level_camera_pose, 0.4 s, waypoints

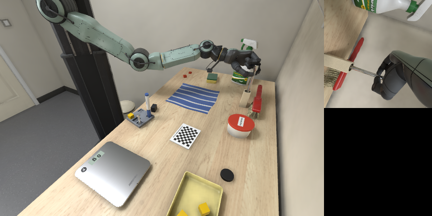R 416 307 628, 40 32 -86, 92 -11 38, 0, tips 24 41 129, 25 65 131, 8 54 76, -13 52 68. Camera 491, -3 61 79, 100 5 0
R604577407540532414592489538000t500500500i500500500m500500500r500500500

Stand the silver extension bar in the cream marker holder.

R604585407t502511495i502489493
